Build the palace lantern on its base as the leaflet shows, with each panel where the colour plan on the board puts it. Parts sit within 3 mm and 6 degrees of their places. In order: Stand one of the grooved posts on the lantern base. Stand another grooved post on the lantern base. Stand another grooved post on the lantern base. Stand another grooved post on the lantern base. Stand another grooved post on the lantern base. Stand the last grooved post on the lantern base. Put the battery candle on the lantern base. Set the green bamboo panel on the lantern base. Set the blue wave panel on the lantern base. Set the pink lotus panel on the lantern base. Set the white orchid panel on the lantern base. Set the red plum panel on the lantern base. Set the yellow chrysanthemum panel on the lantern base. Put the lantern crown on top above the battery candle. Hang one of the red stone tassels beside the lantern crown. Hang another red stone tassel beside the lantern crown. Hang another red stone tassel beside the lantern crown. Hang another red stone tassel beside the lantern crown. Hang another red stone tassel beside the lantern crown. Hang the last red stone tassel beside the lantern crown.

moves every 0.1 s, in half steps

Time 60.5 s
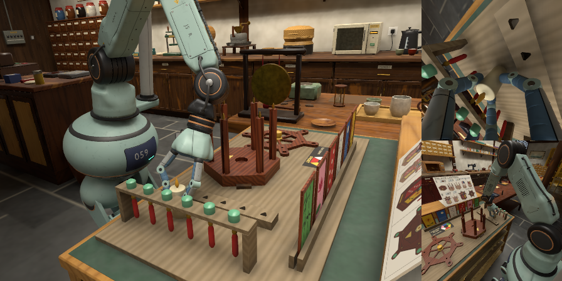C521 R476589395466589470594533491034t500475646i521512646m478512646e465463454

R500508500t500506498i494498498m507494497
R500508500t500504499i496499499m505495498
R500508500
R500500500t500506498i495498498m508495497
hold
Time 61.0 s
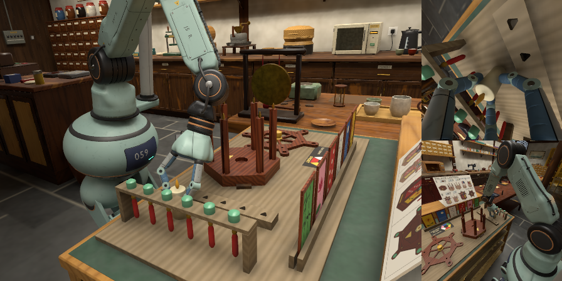C521 R476590395466589470594533491034t500474646i520512645m477511646e465464453

hold
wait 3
Rt500503499i498499499m505497498
Rt500501500i499500500m501500500
Rt500498500i502501500m498501500
Rt500496500i503502500m497502500
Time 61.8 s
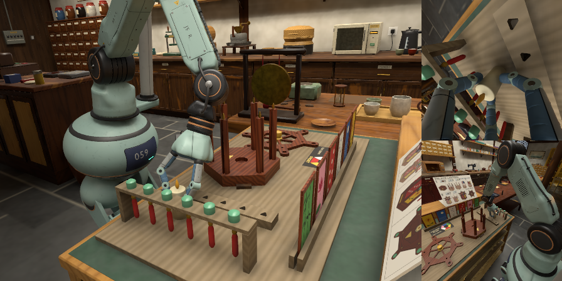C521 R476590395466589470594533491037t500473646i521512645m476512646e465464453

Rt500493500i507504500m494504500
Rt500493500i507504501m495504500
Rt500496500
Ri503502501
R498498500502500498500m500501500
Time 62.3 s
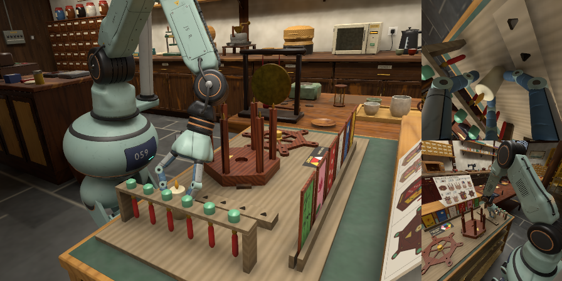C521 R476590395466589470594533491051t500466646i528516646m470516646e465464453

R498498500506500493500
R498496498511502486500
R496494497516502481500
R497492495519500477500
R495490495521500476500
